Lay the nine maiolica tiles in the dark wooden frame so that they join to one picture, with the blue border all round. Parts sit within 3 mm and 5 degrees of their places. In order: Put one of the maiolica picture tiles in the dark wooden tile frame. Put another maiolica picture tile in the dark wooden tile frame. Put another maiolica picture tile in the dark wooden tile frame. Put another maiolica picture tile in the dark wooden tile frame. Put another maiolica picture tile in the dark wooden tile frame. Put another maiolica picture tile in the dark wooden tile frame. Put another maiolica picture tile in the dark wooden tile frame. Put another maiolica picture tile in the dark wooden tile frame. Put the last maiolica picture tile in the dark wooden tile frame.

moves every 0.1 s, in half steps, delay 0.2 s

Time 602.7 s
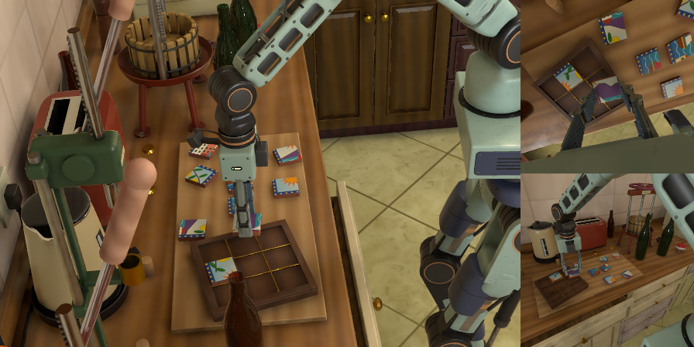C538 R478753536500600500500500600051e544635568

R502520469498482499500
R501516485500492500500
hold
hold
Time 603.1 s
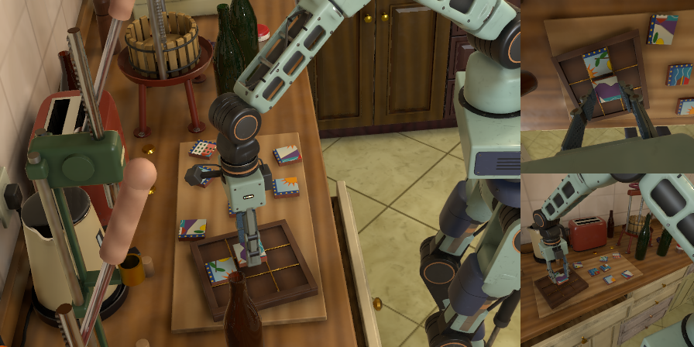C538 R479757522501600500474500597051e542641563

hold
R500500500
R500502500
R502506501
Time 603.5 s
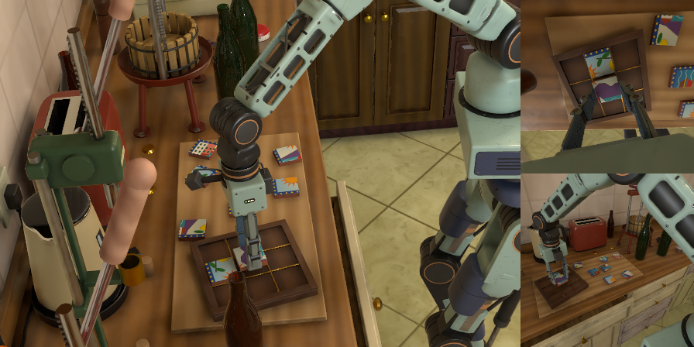C538 R479758521500600500472500596051e542641562

R502512501
R501514498
R501514498
R500512500
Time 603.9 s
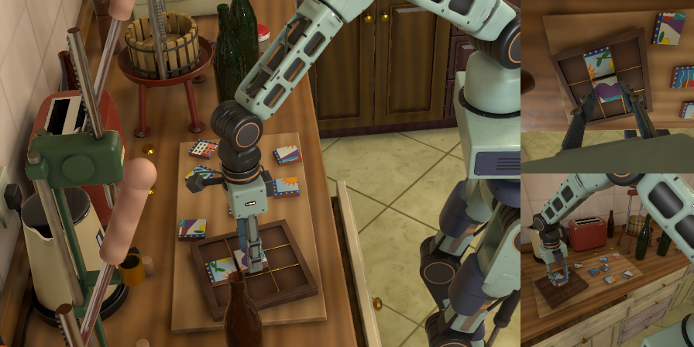C538 R479760521500600500473500596051e541642562

R499510502
R500506500
R500502500
hold
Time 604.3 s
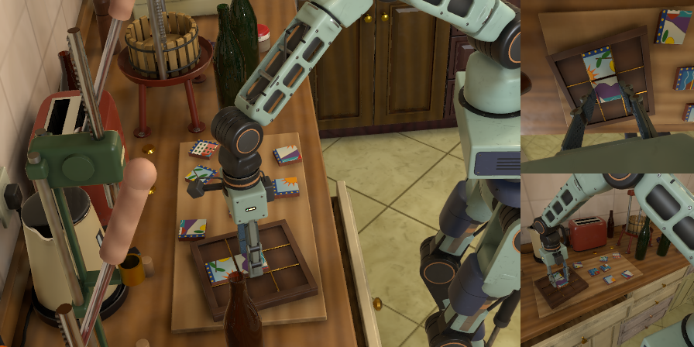C538 R479762521500600500473500596051e540643561

hold
R500502500500500500510
R500502500500500500508
hold
hold
